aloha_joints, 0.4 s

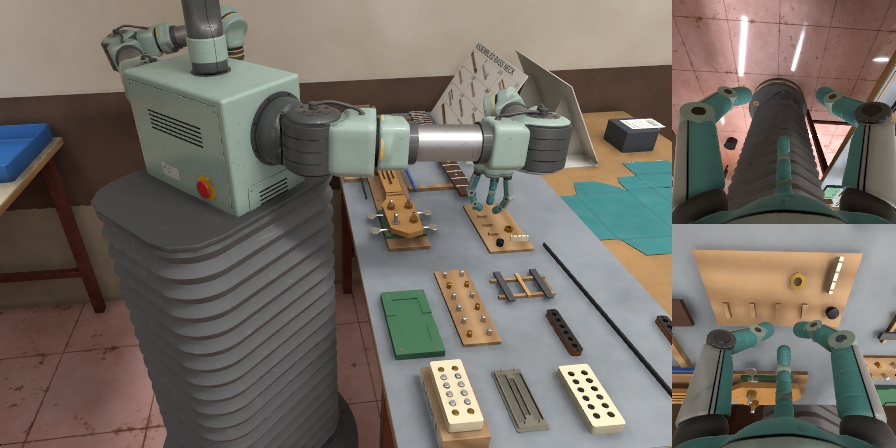R joints 87 54 -97 93 -122 97 -5, 514 -339 76, 0 0 -100, -96 -27 0, 26, tips 0 -22 146, 18 10 147, -18 10 147. L joints 87 74 -76 122 -127 123 -4, 380 372 188, 0 -1 -100, 98 -18 1, 80, tips 0 48 147, 42 -24 146, -41 -24 146. Torso joints 370. Base. Camera -516 -736 709, 64 54 -55, 64 -77 -2
[1.526, 1.285, -1.331, 2.128, -2.225, 2.153, -0.078, 0.56, 0.000, 0.048, 0.147, 0.042, -0.024, 0.146, -0.041, -0.024, 0.146, 1.522, 0.934, -1.690, 1.630, -2.132, 1.696, -0.089, 0.19, 0.000, -0.022, 0.146, 0.018, 0.010, 0.147, -0.018, 0.010, 0.147, 0.370, 0.000, 0.000, 0.000]

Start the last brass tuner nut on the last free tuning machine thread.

[1.526, 1.285, -1.331, 2.128, -2.225, 2.153, -0.078, 0.56, 0.000, 0.048, 0.147, 0.042, -0.024, 0.146, -0.042, -0.024, 0.146, 1.511, 0.917, -1.766, 1.406, -2.037, 1.584, -0.843, 0.18, 0.000, -0.022, 0.146, 0.018, 0.010, 0.147, -0.018, 0.010, 0.147, 0.370, 0.000, 0.000, 0.000]
